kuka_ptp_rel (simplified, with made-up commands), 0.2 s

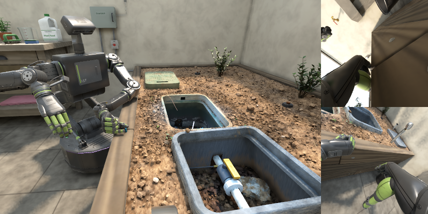R joints 99 78 -91 120 -110 69 -134, 456 -332 621, 0 0 -100, 100 0 0, 96, tips 15 -12 123, 21 106 124, 4 106 125, -13 107 122, -28 104 102. L joints 63 -6 -92 74 -30 -68 8, 601 -136 577, 92 40 1, -40 92 -2, 9, tips 14 -30 124, 15 -64 126, 6 -43 75, -10 -40 66, -21 -39 59. Torso joints 14. Camera 1135 -505 979, -59 69 -43, 76 65 -1

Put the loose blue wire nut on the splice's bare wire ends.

L: PTP_REL {A1 0.16, A2 -0.29, A3 0.62, A4 0.26, A5 1.78, A6 -0.50, A7 -1.47}
